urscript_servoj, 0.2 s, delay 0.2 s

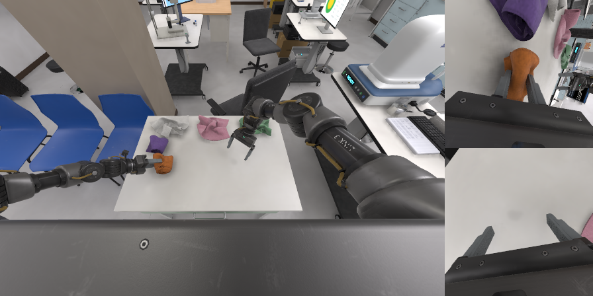R joints 74 1 -127 41 -52 45 1, 535 -84 855, -38 33 -86, 64 77 1, 108. L joints 42 63 -92 89 -4 13 127, 476 344 842, 44 -63 -64, 17 -65 74, 32. Torso joints 872. Base. Camera 120 0 1553, 53 0 -85, 0 -100 0
servoj([1.2998, 0.0160, -2.2147, 0.7222, -0.9025, 0.7903, 0.0198]) # right
rq_move(4) # right
servoj([0.7259, 1.0924, -1.6045, 1.5460, -0.0703, 0.2289, 2.2215]) # left
rq_move(181) # left
set_torso([0.872])
set_base([0.000, 0.000, 0.0000])

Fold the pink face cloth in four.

servoj([0.7382, 1.1428, -1.5944, 1.6102, -0.0911, 0.2163, 2.2273]) # left
set_base([0.000, 0.000, -0.0003])
